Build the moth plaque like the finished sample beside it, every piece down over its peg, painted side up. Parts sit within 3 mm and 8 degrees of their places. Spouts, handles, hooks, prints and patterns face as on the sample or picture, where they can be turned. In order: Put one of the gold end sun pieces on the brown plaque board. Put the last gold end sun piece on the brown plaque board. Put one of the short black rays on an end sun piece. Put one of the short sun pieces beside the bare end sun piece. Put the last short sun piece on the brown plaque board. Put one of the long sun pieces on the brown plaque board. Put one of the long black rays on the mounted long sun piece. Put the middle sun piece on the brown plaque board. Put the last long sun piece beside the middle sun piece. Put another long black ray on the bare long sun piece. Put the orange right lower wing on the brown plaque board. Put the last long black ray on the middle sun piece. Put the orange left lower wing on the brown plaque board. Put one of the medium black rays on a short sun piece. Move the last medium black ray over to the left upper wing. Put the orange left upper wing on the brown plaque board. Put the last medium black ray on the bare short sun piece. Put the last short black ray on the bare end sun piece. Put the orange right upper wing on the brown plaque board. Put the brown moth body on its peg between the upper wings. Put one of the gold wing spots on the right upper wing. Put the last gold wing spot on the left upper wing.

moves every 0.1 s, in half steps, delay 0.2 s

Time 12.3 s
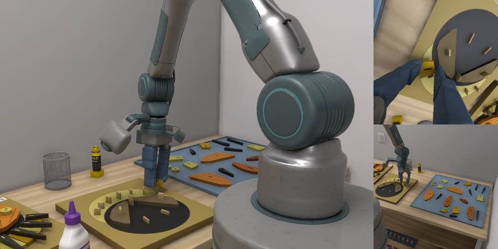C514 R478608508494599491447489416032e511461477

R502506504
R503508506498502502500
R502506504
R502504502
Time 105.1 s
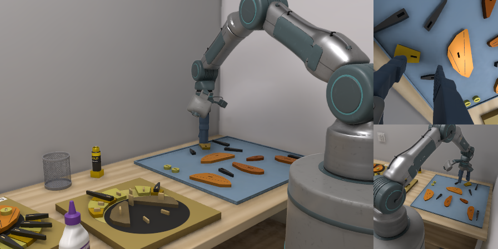C514 R518611619499599489496489401062e556499553

R505508512
hold
R500498498502500500500
hold
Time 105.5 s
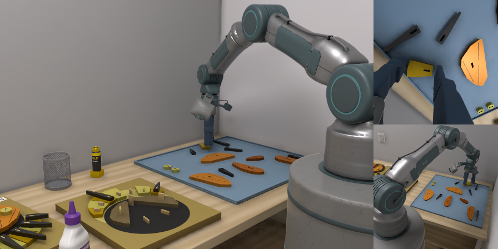C514 R521615625499599490492490401062e557503555

hold
R500500496
R500502498
R498506498498502500500
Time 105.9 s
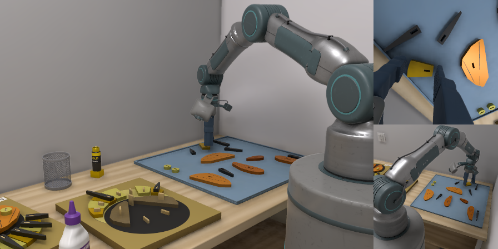C514 R521615625499600491492490401062e557503555

R500510498
R500516498
R502514498
R500510498
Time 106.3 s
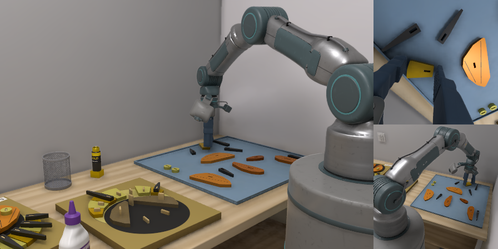C514 R521617625499599489491489401062e556505556

hold
R500498496502500500488
hold
hold
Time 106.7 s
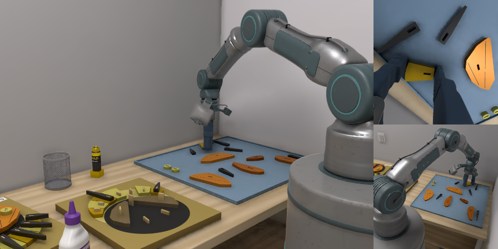C514 R521619625499599490491489401062e556506556

R502498498
hold
hold
hold
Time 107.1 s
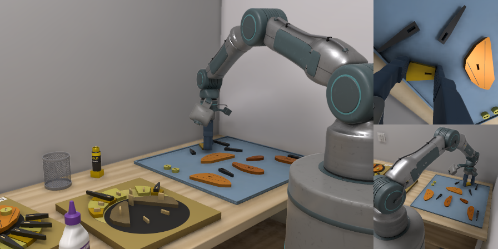C514 R521619625499600490491490401058e556506556

R502498498498500500490
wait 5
R500496496
R499492492
R492482479500498500500
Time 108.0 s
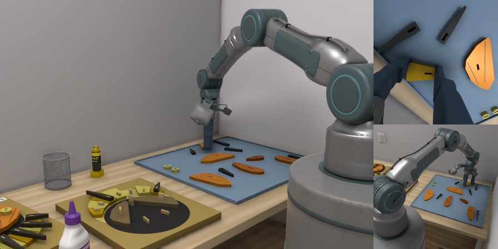C514 R521618625499599490491490401058e556506556

R482472459502496500500
R472462434502494500500
R464458413500492500500
R457456402498490500500
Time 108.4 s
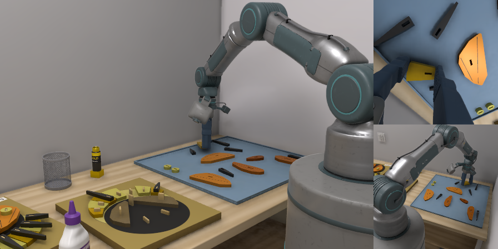C514 R517614618499600491493490401058e554498552

R454460396498490500500
R454468394498490498500
R454478392498490500500
R454486394498488500500
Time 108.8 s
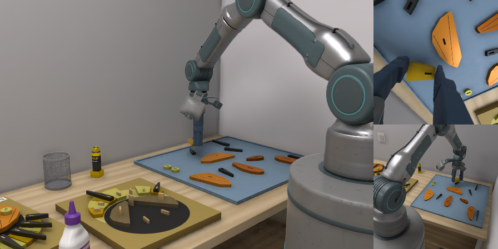C514 R509607598500600490500490400058e550484541

R454492394498488500500
R454496394498490500500
R454498394500490500500
R456498394498490500500
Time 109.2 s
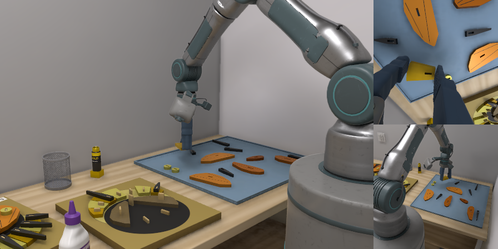C514 R498606574501599490509490401058e544476530

R456496394498490500500
R454498394498490502500
R454498394498488502500
R456498394498488500500
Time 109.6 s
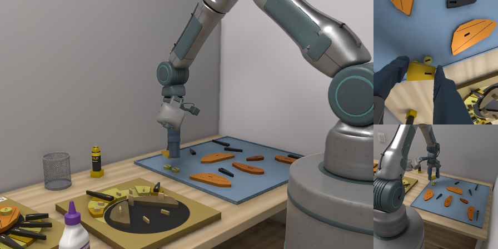C514 R489605556502600490515490402058e538472519

R456496396498490500500
R456496396500490502500
R456496394498490502500
R456498396498490500500
